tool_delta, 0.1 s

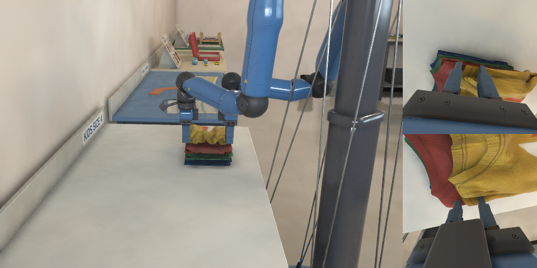R 116 518 1523, 0 99 11, 0 -11 99, 34. L -49 519 1528, 0 99 11, 0 -11 99, 32. Base. Camera 605, 1 31 95, 100 -2 0

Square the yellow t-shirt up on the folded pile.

R500500505499500500500 L500499505499501500500 B500500500
